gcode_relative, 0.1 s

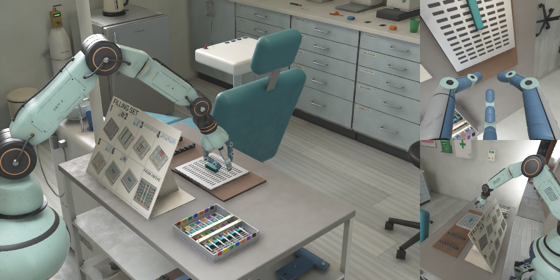R 616 -188 103, 35 -11 -93, 63 -71 31, 33, tips 0 -24 147, 21 12 146, -21 13 147. Base. Camera -466 -1467 1015, 56 70 -44, 77 -63 -3

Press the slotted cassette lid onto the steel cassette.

G91 G1 X1.3 Y8.7 Z-2.5 A-1.1 B0.6 C4.0 S32.5
